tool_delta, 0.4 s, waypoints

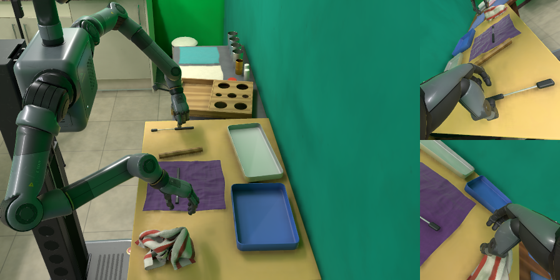R -89 969 928, 1 100 -1, 100 -1 7, 44, tips 17 16 123, 26 77 125, 6 77 125, -15 77 121. L -135 1042 1513, 0 100 0, -41 0 91, 18, tips 17 -23 108, 26 -70 109, 6 -44 75, -13 -40 66. Base. Camera 1077, 0 60 80, 100 -1 0

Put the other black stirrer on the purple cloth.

R500500500500500500501t500500500i500499500m500500500r500500500 L501501534499500500501t500500500i500500500m500500499r500500500 B500500500
